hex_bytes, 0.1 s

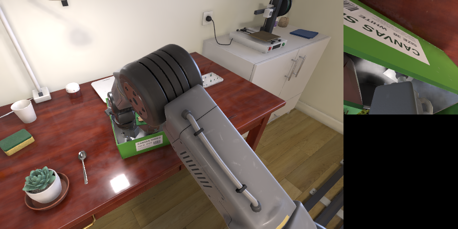R -156 572 503, 0 100 0, -40 0 -92, 0. Base. Camera 582, 1 65 76, 100 -1 0

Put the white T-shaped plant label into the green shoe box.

80180180E800800800FFF800800800
